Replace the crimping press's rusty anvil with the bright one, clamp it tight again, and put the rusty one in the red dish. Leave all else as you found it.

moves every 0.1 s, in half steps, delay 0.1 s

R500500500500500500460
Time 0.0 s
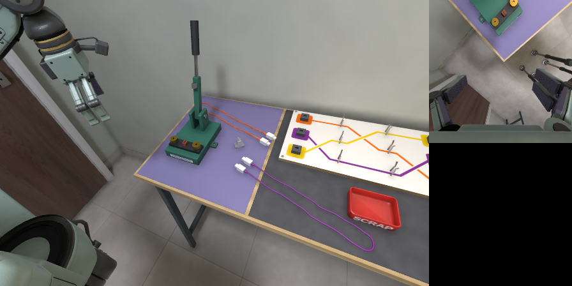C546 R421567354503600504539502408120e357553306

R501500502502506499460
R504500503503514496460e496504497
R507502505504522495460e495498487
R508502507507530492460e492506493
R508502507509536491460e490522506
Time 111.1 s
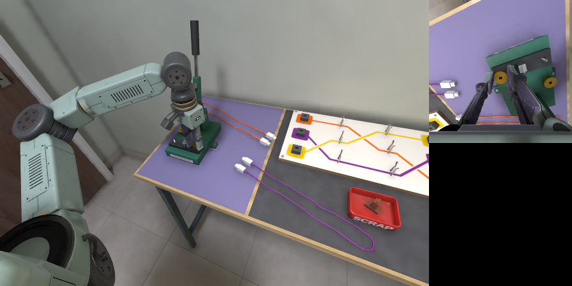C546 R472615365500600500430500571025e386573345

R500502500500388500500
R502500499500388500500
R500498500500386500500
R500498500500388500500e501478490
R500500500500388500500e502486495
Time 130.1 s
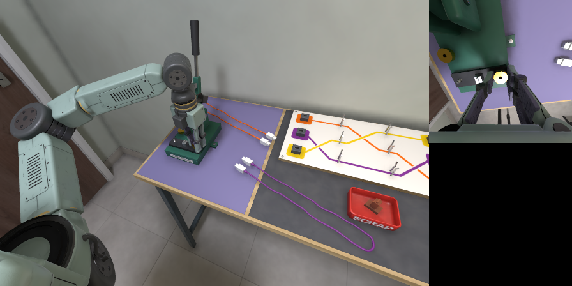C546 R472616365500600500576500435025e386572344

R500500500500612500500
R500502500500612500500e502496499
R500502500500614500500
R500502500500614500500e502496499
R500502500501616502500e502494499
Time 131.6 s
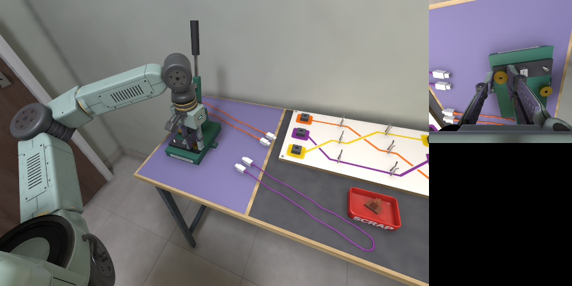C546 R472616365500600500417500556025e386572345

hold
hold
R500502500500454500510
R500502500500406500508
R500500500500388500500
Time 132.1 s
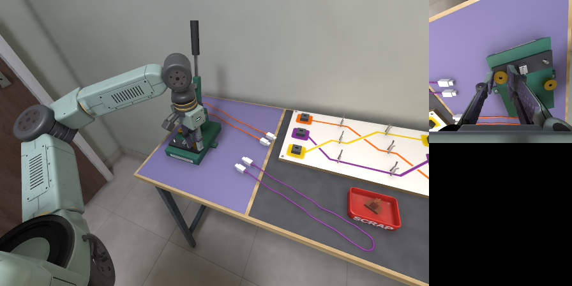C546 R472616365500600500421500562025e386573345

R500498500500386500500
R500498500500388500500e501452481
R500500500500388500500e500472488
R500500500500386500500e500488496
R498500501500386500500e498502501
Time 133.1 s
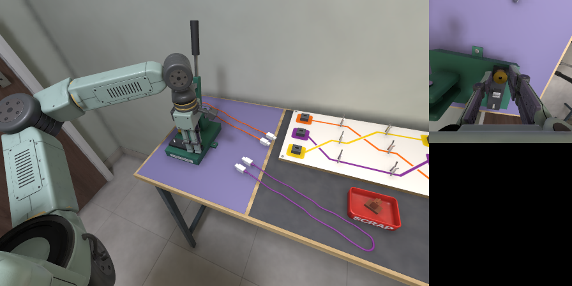C546 R472616365500600500475500403033e385563341

R500500500500388500500e501504502
R500500500500388500500e503500501
R500500500500404500467e501504502
R500500500500478500500
R500500500500564500500
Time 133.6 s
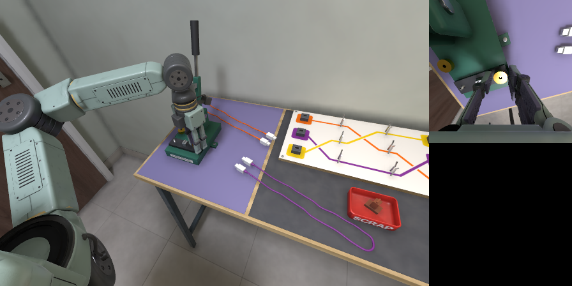C546 R472616365500600500576500435032e385563341

R502500499500606500500
R502500499500612500500
R502500499500614500500e503524510
R502500499500614500500e502508503
R502500499500614500500
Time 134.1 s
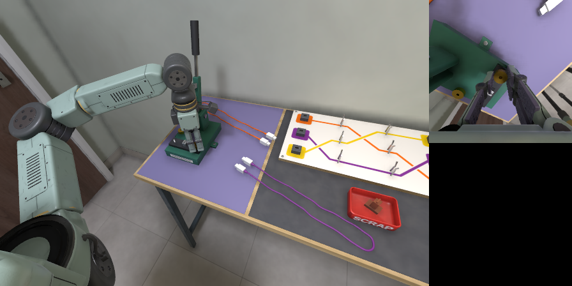C546 R472616365500600500503500400025e386571344

R502500499498612501500e500500500
R502500499498612501500
R502500499500612500500e502494499
R500500500498612501500e499492498
R499500498498614501500e503498501
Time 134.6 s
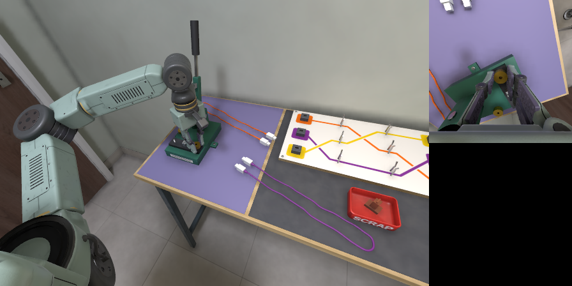C546 R472616365500600500415500447025e386572344

R499500498500612500500e499498498
R499500498500614500500
R500500500501614502500e502494499
R500500500501606502500e502492499
R500500500501566502500
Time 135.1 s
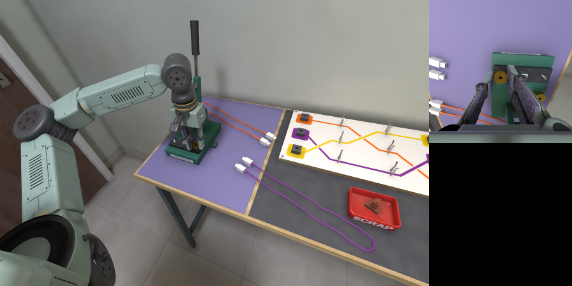C546 R472616365500600500407500538025e386572344

R500500500501524502500
hold
hold
R500500500500454500510
R500500500500408500508
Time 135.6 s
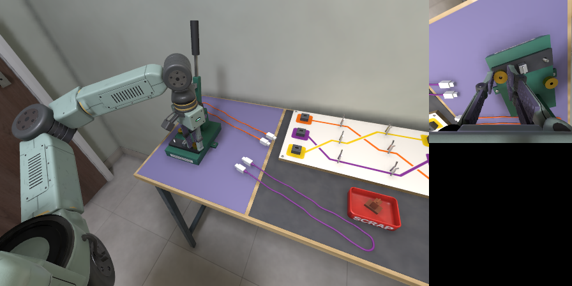C546 R472616365500600500430500571025e386573345

R500500500501390502500
R500500500500388500500e499456482
R500498500500388500500
R500498500500402500467e501494497
R500500500500480500500
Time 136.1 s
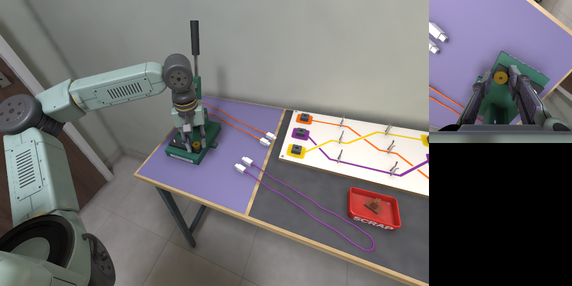C546 R472616365500600500401500484033e386562341

R500502500500564500500
R500502500500606500500
R500502500500614500500
R500502500500614500500e502520508
R500502500500604500500e500500500
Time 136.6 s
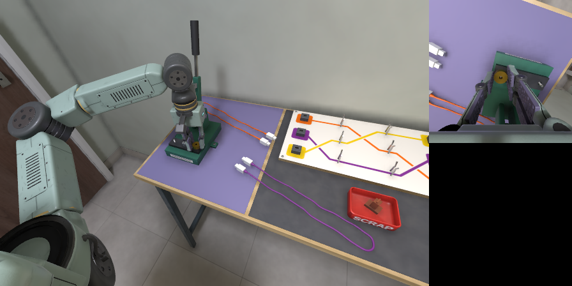C546 R472616365500600500402500518026e386571344

R500502500500570500500
hold
hold
hold
R500500500500458500510
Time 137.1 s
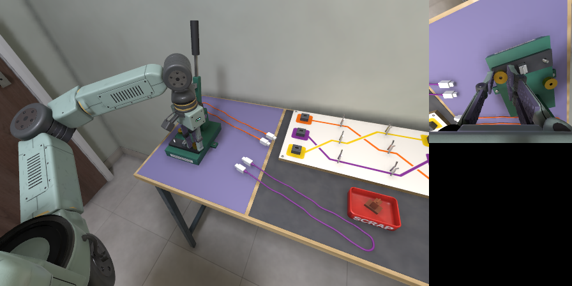C546 R472616365500600500429500570025e386572344

R500498500500412500508
R500496500500392500500
R500496500500390500500e499454482
R500496500500388500500e500460484
R500496500500388500500e499486494
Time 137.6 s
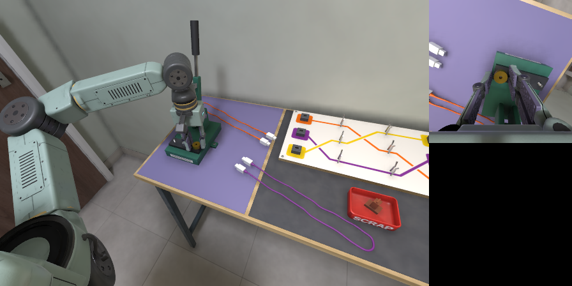C546 R472616365500600500401500517033e385564342

R501498502500390500500e499498498
R501498502500392500500e498504501
R500496500502390499500e499498498
R500496500502392499500e498504501
R500496500500390500500e500498500
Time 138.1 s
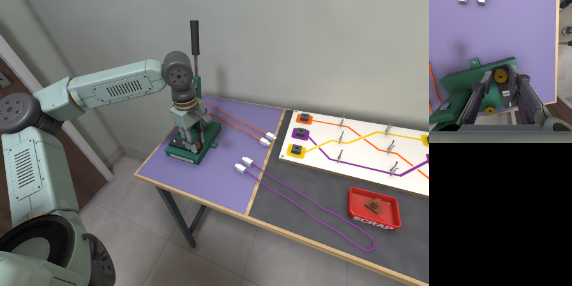C546 R472615365500600500443500418033e386562341

R500498500500390500500e501502502
R500498500500390500500e499498498
R500498500500390500500e501504502
R500496500500390500500e499498498
R500496500500392500500e501502502
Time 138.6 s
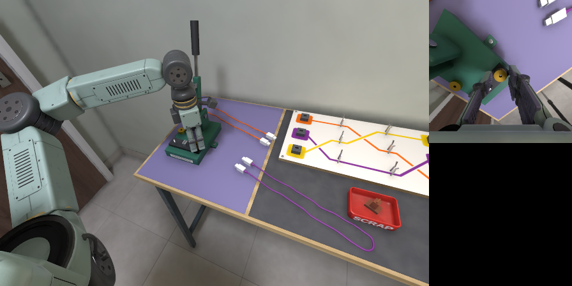C546 R472614365500600500530500405033e386562341

R500496500500390500500
R500498500500392500500e499496498
R500498500500388500500e499496498
R500498500500390500500e499506503
R500496500500390500500e501496497
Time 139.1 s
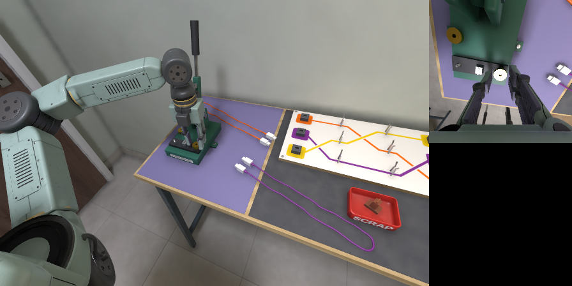C546 R472613365500600500599500486033e386561340

R500496500500392500500e500502500
R500496500500392500500e501494497
R500496500500394500500e499504503
R497486502500426500500e499506503
R493478508500458500503
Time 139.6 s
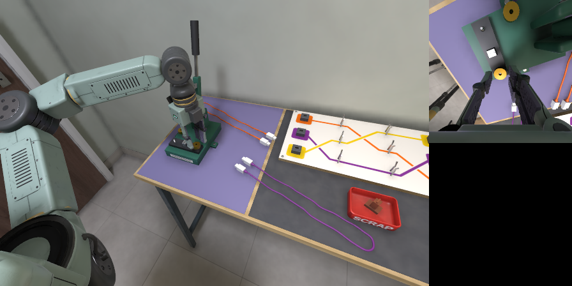C546 R472612365500600500565500576033e386561340

R480482530500466500500
R468490550500464500500
R460498559500462500500
R458500560501460502500
R458500560501460502500
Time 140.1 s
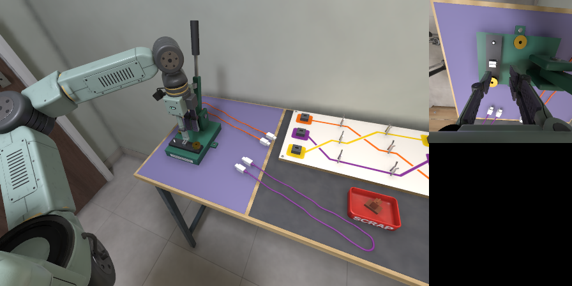C546 R466609374500600500533500595036e384559338

R461502558500462500500
R472508543500468500500
R482514526502476499500
R490512515
hold
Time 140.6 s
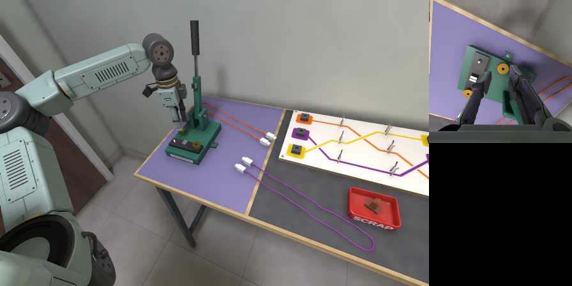C546 R457610386500600500502500600036e382559337

R499502503501500502500
hold
R500500500500500500500
hold
hold
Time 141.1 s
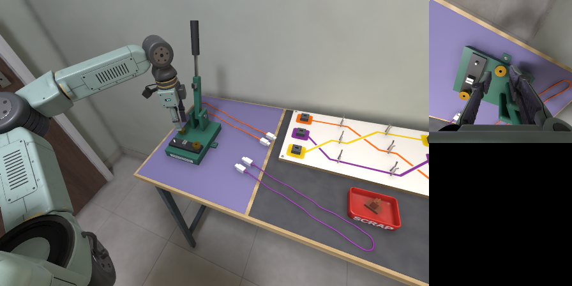C546 R457611387500600500500500600036e382559337

R500518500
R500534500e495522507
R498536501
R500526500
R500514500
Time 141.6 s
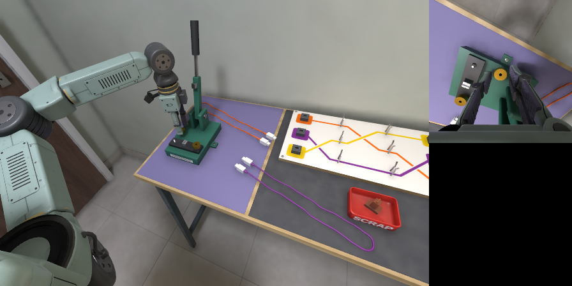C546 R457616387500600500500500600036e381563338

R500506500
R500504500
hold
hold
hold
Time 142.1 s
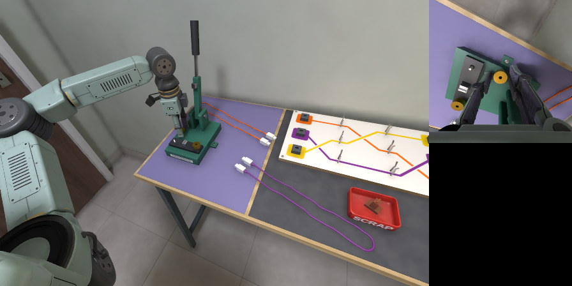C546 R456619387500600500500500600036e381564338

R500500500500500500464
hold
hold
hold
hold
hold
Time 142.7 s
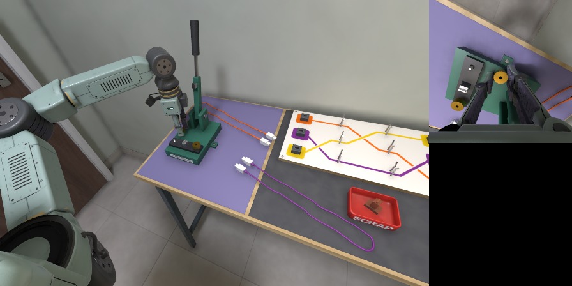C546 R456619387500600500500500600025e381564338

hold
hold
R500488500500504500500
R500468500500512500500
R494456485500520500500
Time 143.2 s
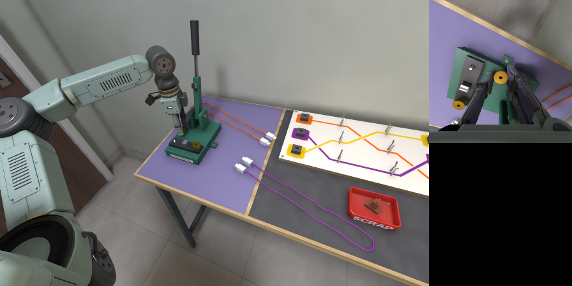C546 R456618387500600500501500600025e381563338

R483460457500530500500
R479474441500532500500
R479490441498526501500
R484504459498518501500
R491514480
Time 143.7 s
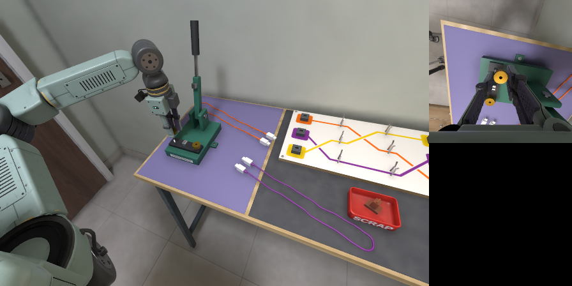C546 R453610377500600501525499597025e375560332

R498514492
hold
R500502500
hold
hold
R500510500
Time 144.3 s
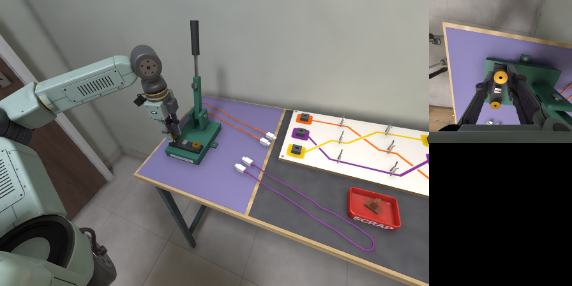C546 R452612374500600500528500596025e373562331

R500518500
R501514502
hold
R500500500
hold
R500500500500508500500
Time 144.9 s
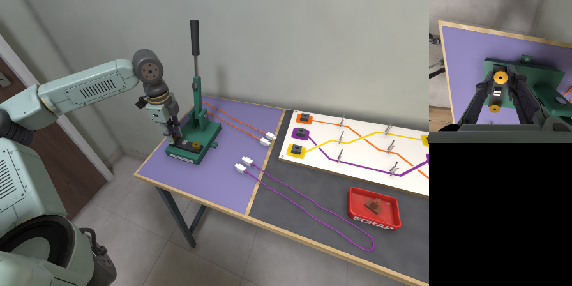C546 R452615374500600500528500596025e372563331

R500502500500546500500
R500504500500588500500e498540517
R500502500500608500500
R501500502500612500500
R501500502500612500500e501514506
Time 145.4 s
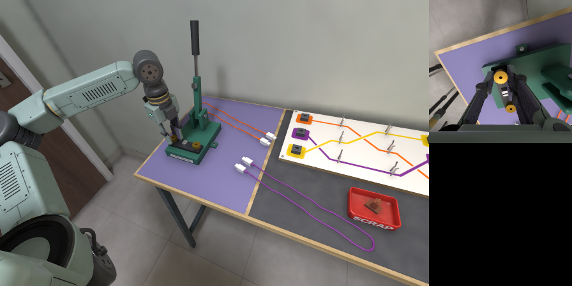C546 R452615374500600500573500568025e372569334

R501500502500612500500e501504502
R500500500500612500500e501504502
R500500500500608500500e502494499
R500500500500610500500
R500502500500614500500e501502502
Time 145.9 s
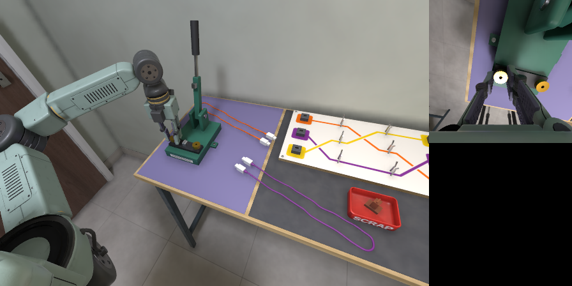C546 R452615374500600500596500473025e372571335

R500502500500614500500e500500500
R500502500500612500500e501504502
R500502500500610500500e502496499
R500502500500610500500
R500502500500610500500e501492497
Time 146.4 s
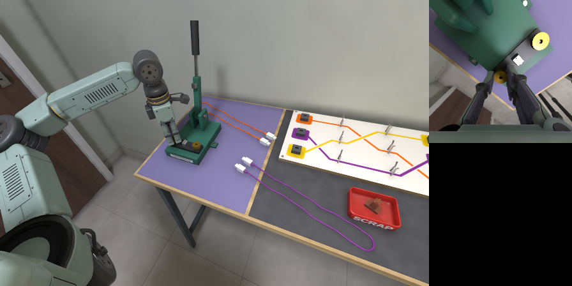C546 R452615374500600500525500403025e372572335

R500502500500612500500
R500502500500610500500e499508503
R500502500500612500500e499496498
R500502500500610500500
R500502500500610500500e499496498
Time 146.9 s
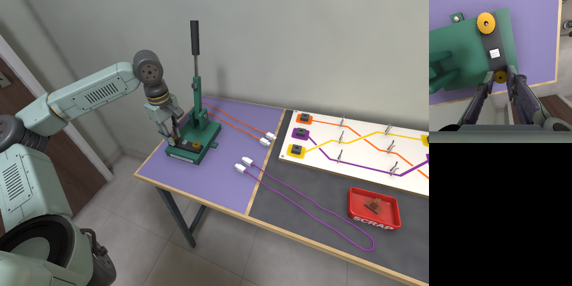C546 R452615374500600500429500429025e372572335

R499502498500612500500e499498498
R499502498500612500500e498496497
R500502500500612500500e499498498
R500502500500606500500
R500502500500566500500
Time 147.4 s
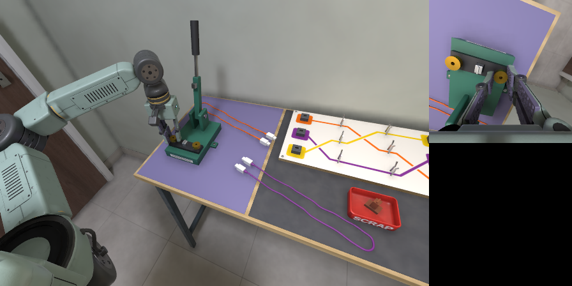C546 R452615374500600500403500524025e372571335

hold
R498502501500504500500
hold
hold
R500502500500452500510
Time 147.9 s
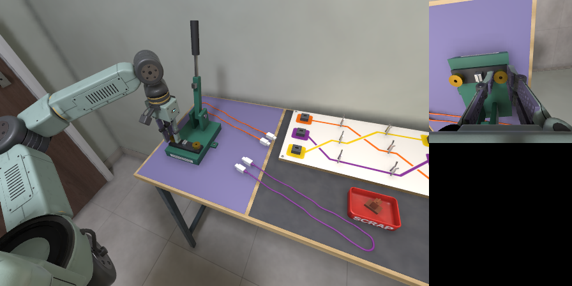C546 R452616374500600500414500552025e372573336

R500502500500406500508
R500502500500388500500
R498500501500388500500e499458482
R500498500500386500500
R500498500500386500500e501476490
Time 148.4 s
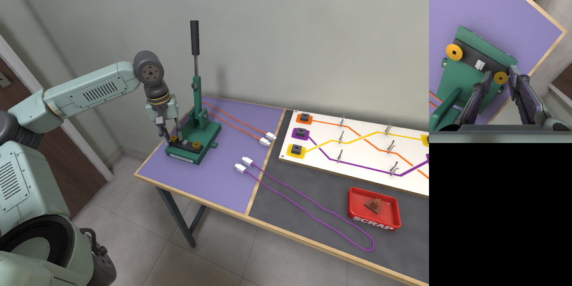C546 R452616374500600500401500490033e372566333

R500500500500388500500e500492496
R500500500500388500500e498504501
R500500500500390500500e497502499
R500500500500386500500e500492496
R500500500500386500500e499498498
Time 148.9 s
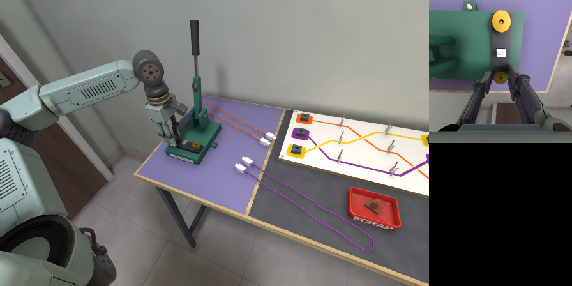C546 R452616374500600500469500405033e372563332

R500498500500388500500e500498500
R500500500500386500500e498504501
R500500500501388502500e500500500
R500500500501388502500e502506503
R500500500500390500500e500500500
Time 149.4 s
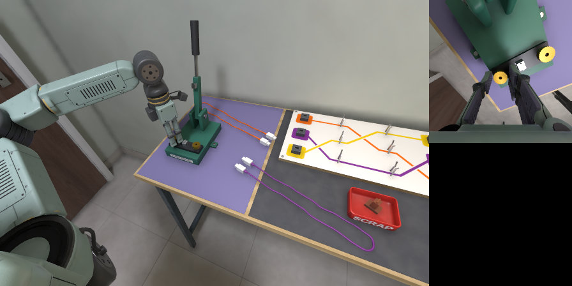C546 R452616374500600500559500420033e372562331

R500500500500386500500e498504501
R500500500500386500500
R500500500500386500500e500500500
R500498500500386500500e499498498
R501500502500388500500e499508503
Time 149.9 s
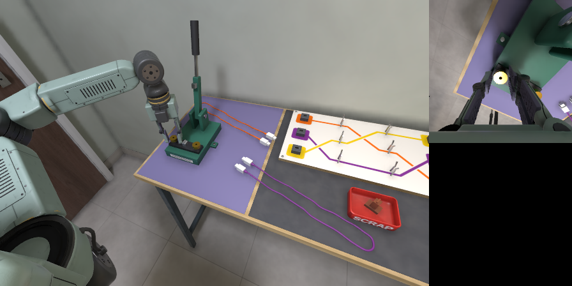C546 R452616374500600500598500521033e373562331

R500500500500386500500e502498499
R500500500500388500500e499506503
R500500500500402500467e501502502
R500500500500478500500
R500500500500564500500
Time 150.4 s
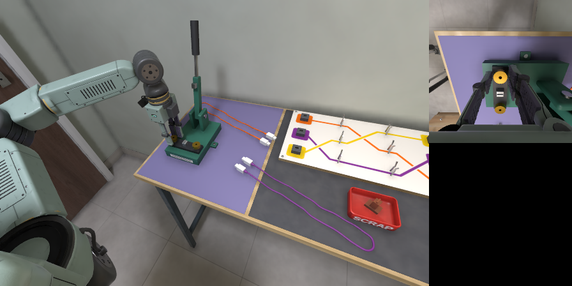C546 R452616374500600500535500594032e372563332

R500500500500606500500
R501500502500614500500
R501500502500612500500
R501500502500612500500e501512506
R501500502500614500500
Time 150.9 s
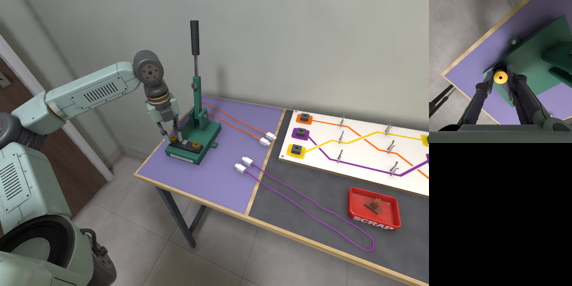C546 R452616374500600500588500547025e372571335

R501500502500612500500e501502502
R501500502500614500500e499496498
R501500502500612500500
R501500502499614498500e496500497
R501500502499614498500
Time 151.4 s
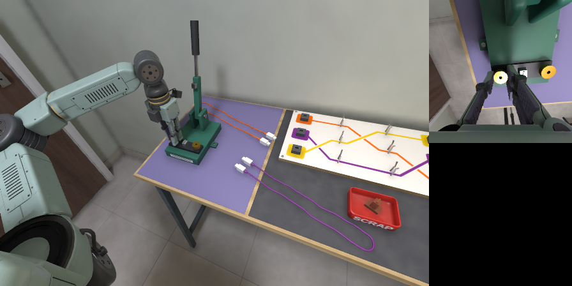C546 R452616374499600500579500439025e372572335

R503500501500612500500e499496498
R502500499500612500500e499496498
R502500499499612498500e500502500
R500500500499614498500e501492497
R500500500500612500500
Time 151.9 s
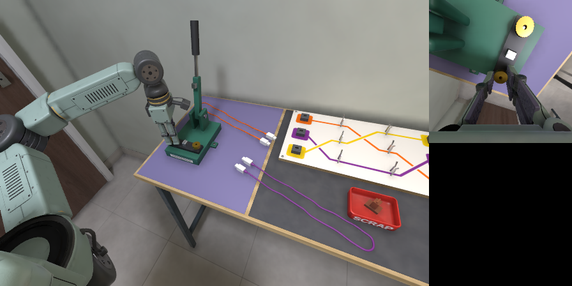C546 R452616374500600500486500401025e372572335

R502500499500610500500e499496498
R502500499500614500500e500500500
R500500500500614500500e499508503
R500500500500612500500e500500500
R500500500500610500500
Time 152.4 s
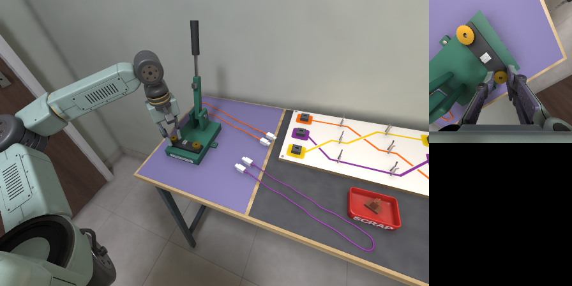C546 R452616374500600500411500454024e372572335

R500500500500612500500e501494497
R500500500500606500500e501492497
R500500500500566500500
R500500500500526500500
hold
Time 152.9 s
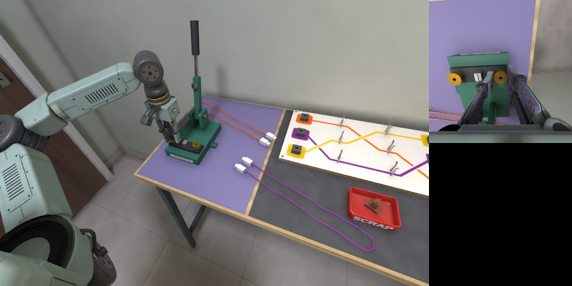C546 R452616374500600500412500547024e372572335

hold
R500500500500454500510
R500500500500406500508
R500500500500388500500
R500498500500388500500
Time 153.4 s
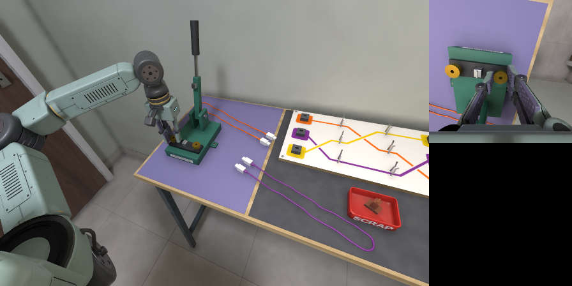C546 R452616374500600500402500520029e372569334

R500500500500386500500
R500500500500390500500e501482493
R500500500500388500500e499488494
R500500500500386500500e498504501
R500500500500388500500e499500498
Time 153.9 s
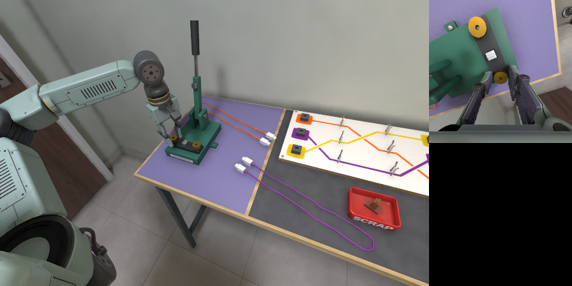C546 R452616374500600500426500433033e373562331

R500500500500388500500e498506501
R498498501500388500500e499498498
R500500500500386500500e499506503
R500500500500388500500e500498500
R500500500500388500500e499506503
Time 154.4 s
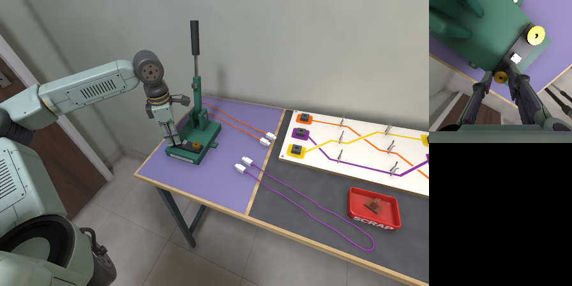C546 R452616374500600500521500402033e373563332

R500500500500386500500e499498498
R500500500500388500500e502498499
R500500500501388502500e502496499
R500500500500388500500e501502502
R500500500500386500500e500500500
